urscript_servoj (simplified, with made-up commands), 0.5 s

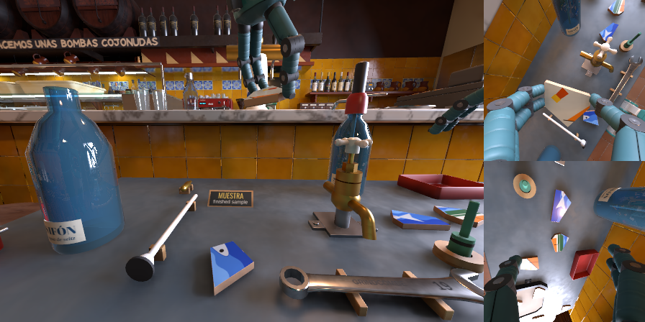R joints 32 91 10 131 77 -94 36, 441 -383 159, 41 -15 -90, 90 24 37, 126, tips 0 -75 146, 12 74 147, -12 74 147. L joints 120 44 -60 108 -94 91 -65, 479 -38 248, 34 -23 -91, -87 -44 -22, 65, tips 0 46 145, 12 -36 146, -12 -36 147. Torso joints 403. Base. Camera 192 2 184, 98 2 -21, 2 -100 0
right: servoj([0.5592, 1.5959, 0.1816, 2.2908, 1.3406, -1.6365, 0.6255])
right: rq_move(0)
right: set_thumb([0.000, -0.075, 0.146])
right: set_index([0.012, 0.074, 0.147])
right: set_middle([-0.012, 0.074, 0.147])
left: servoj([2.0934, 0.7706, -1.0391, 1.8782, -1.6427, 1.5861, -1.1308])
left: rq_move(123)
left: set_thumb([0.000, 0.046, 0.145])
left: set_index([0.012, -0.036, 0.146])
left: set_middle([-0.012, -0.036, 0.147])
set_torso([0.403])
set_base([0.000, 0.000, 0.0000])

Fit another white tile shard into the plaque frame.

right: servoj([0.5564, 1.5947, 0.1849, 2.2909, 1.3404, -1.6365, 0.6244])
left: servoj([2.1165, 0.7339, -1.0409, 1.8736, -1.6500, 1.5823, -1.1974])
left: rq_move(152)
left: set_thumb([0.000, 0.036, 0.145])
left: set_index([0.012, -0.027, 0.145])
left: set_middle([-0.012, -0.027, 0.145])
